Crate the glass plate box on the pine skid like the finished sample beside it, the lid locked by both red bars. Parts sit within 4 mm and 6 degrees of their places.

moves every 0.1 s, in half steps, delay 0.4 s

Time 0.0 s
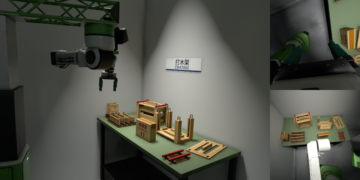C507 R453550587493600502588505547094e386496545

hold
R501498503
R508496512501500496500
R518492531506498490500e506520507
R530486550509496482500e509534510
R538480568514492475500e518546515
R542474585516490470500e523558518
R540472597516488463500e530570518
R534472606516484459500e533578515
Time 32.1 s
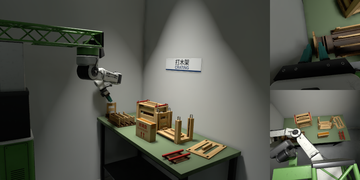C507 R440599733547583530553500415026e460533649

hold
R500498500500502500474
hold
hold
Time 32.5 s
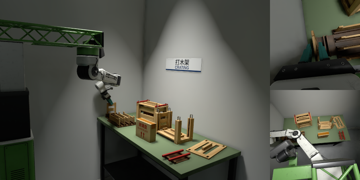C507 R442606734547583530553500416026e458536649

hold
hold
hold
hold
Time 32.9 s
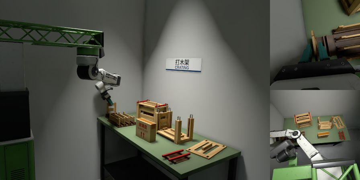C507 R442606734547583529553500415026e458536649

hold
R500496500
R500486500
R500474500
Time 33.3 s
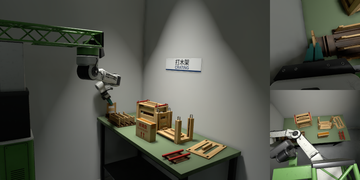C507 R442606734547583529553500415007e458536649

R500458500
R498450499
R498454499
R498468499
R500484500
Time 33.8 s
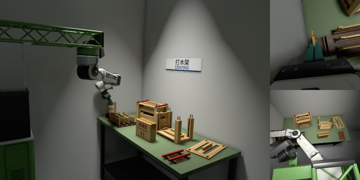C507 R442603734547583529553500415007e459535649

hold
R500498500
hold
hold
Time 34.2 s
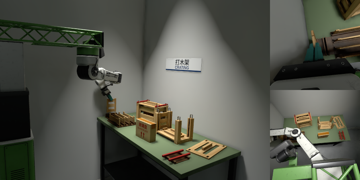C507 R442594734547583529553500415007e460530649

R511490487
R525478473500498500500
R545464455
R559454443
R568446434
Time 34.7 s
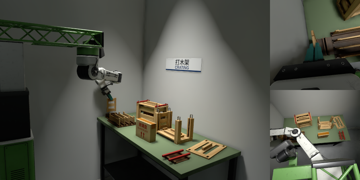C507 R442594734547583529553500415007e460530649

R570442431
R571442429
R570442431
R572442431
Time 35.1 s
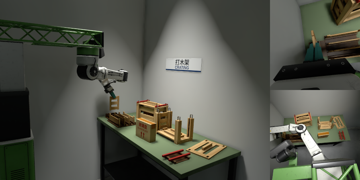C507 R452586724547583530554500416007e473527643

R573442430
R573442430
R571444429
R570444431
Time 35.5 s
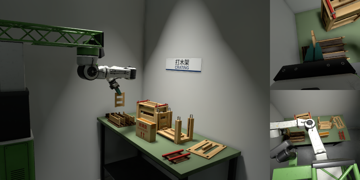C507 R467574709547583530554500416007e490520630

R571446429
R573452428
R576460427
R579468424
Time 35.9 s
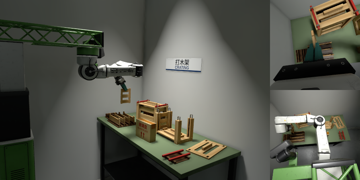C507 R482562694547583530554500416007e503513613

R580476422
R581486420
R580494422
R580498422
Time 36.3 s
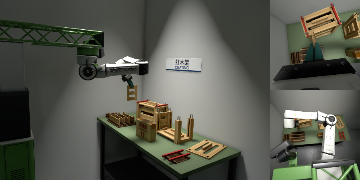C507 R497552679547583530554500416007e512507594

R581500420498502499500
R581500418
R581498420
R581498420
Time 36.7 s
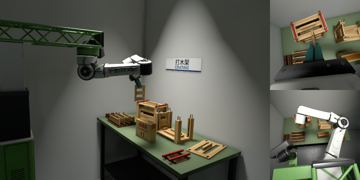C507 R514550662547583530554500416007e517507571

R581500420
R581500420
R581498420
R581498420
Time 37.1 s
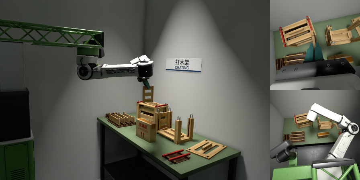C507 R531550645547583529553500415007e516509549

R581500420
R582500421
R582498422
R581500420
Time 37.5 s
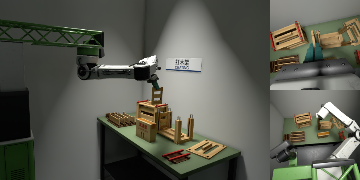C507 R548550628547583529553500415007e511512532

R579504419e482522469
R581508420e485526477
R579512424
R576516427
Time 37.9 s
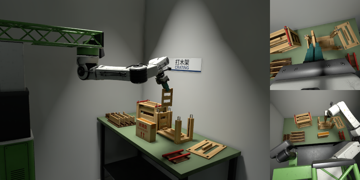C507 R565550611547583529553500415007e506515521

R570516431
R553516448
R535512464
R515504482
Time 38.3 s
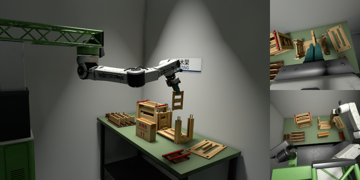C507 R582552595547583529553500415007e503519516

R504500495
hold
hold
hold
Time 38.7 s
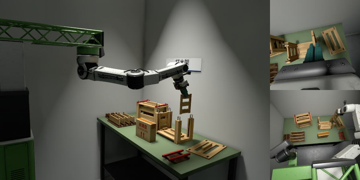C507 R592555584547583529553500415007e502522515

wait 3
R499510502
R499524504
R499538504
R498542499
R498536499
